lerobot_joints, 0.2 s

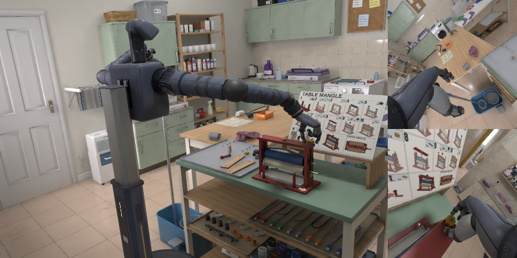R joints 47 83 -63 80 51 -59 74, 472 -681 232, -1 -1 -100, 45 -89 0, 21, tips 15 22 124, 15 72 126, 6 43 73, -10 41 64, -22 40 58. L joints 76 83 -38 128 86 -94 42, 410 345 512, 0 1 -100, -100 0 0, 75, tips 15 -2 125, 24 -92 125, 6 -92 126, -10 -40 66, -21 -40 59. Torso joints 903. Base. Camera -816 -1355 701, 63 73 -26, 74 -67 -8
{"right_j1.pos": 47.0, "right_j2.pos": 83.3, "right_j3.pos": -62.7, "right_j4.pos": 79.9, "right_j5.pos": 50.6, "right_j6.pos": -59.1, "right_j7.pos": 74.1, "right_grip.pos": 22, "right_thumb_x.pos": 15.3, "right_thumb_y.pos": 21.7, "right_thumb_z.pos": 124.2, "right_index_x.pos": 15.2, "right_index_y.pos": 72.0, "right_index_z.pos": 125.6, "right_middle_x.pos": 5.9, "right_middle_y.pos": 43.4, "right_middle_z.pos": 73.5, "right_ring_x.pos": -9.9, "right_ring_y.pos": 40.5, "right_ring_z.pos": 64.5, "right_little_x.pos": -21.7, "right_little_y.pos": 39.9, "right_little_z.pos": 58.4, "left_j1.pos": 75.6, "left_j2.pos": 83.5, "left_j3.pos": -38.3, "left_j4.pos": 128.0, "left_j5.pos": 86.1, "left_j6.pos": -93.7, "left_j7.pos": 41.7, "left_grip.pos": 78, "left_thumb_x.pos": 15.4, "left_thumb_y.pos": -1.8, "left_thumb_z.pos": 124.6, "left_index_x.pos": 23.8, "left_index_y.pos": -91.9, "left_index_z.pos": 125.3, "left_middle_x.pos": 6.2, "left_middle_y.pos": -92.1, "left_middle_z.pos": 125.6, "left_ring_x.pos": -10.0, "left_ring_y.pos": -40.2, "left_ring_z.pos": 66.3, "left_little_x.pos": -21.0, "left_little_y.pos": -39.6, "left_little_z.pos": 59.4, "t1.pos": 903.4, "forward.pos": 0.0, "left.pos": 0.0, "turn_left.pos": 0.0}

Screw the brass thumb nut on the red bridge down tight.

{"right_j1.pos": 44.3, "right_j2.pos": 87.4, "right_j3.pos": -63.2, "right_j4.pos": 78.6, "right_j5.pos": 63.0, "right_j6.pos": -42.6, "right_j7.pos": 49.1, "right_grip.pos": 22, "right_thumb_x.pos": 14.7, "right_thumb_y.pos": 22.1, "right_thumb_z.pos": 124.3, "right_index_x.pos": 15.1, "right_index_y.pos": 71.6, "right_index_z.pos": 125.6, "right_middle_x.pos": 5.7, "right_middle_y.pos": 43.5, "right_middle_z.pos": 73.7, "right_ring_x.pos": -10.0, "right_ring_y.pos": 40.6, "right_ring_z.pos": 65.8, "right_little_x.pos": -21.5, "right_little_y.pos": 39.9, "right_little_z.pos": 58.6, "left_j1.pos": 75.6, "left_j2.pos": 83.3, "left_j3.pos": -38.4, "left_j4.pos": 128.0, "left_j5.pos": 86.0, "left_j6.pos": -93.7, "left_j7.pos": 41.7, "left_grip.pos": 78, "left_thumb_x.pos": 15.4, "left_thumb_y.pos": -1.7, "left_thumb_z.pos": 124.6, "left_index_x.pos": 23.8, "left_index_y.pos": -91.9, "left_index_z.pos": 125.2, "left_middle_x.pos": 6.2, "left_middle_y.pos": -92.2, "left_middle_z.pos": 125.6, "left_ring_x.pos": -10.0, "left_ring_y.pos": -40.3, "left_ring_z.pos": 66.0, "left_little_x.pos": -21.4, "left_little_y.pos": -39.5, "left_little_z.pos": 58.7, "t1.pos": 903.3, "forward.pos": 0.0, "left.pos": 0.0, "turn_left.pos": 0.0}
